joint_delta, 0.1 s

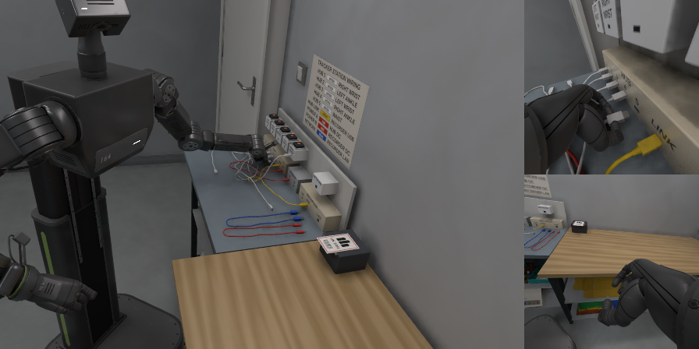R joints -53 41 45 131 95 -64 -9, 270 -316 181, -13 51 -85, 97 26 0, 14, tips 14 20 90, 14 58 91, 6 36 62, -8 34 55, -18 33 50. L joints -7 37 38 60 -9 -56 112, 254 767 9, 37 33 -87, 67 -74 0, 6, tips 16 -26 91, 16 -50 92, 6 -38 52, -9 -37 47, -19 -36 42. Torso joints 781. Base. Camera 802 -715 843, -31 81 -49, 91 41 10

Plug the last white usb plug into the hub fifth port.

Rt500500500i500500500m500500499r500500499l500500500 L519508493474498505501494t502477486i504521485m500500500r500500499l501501501 B500500500
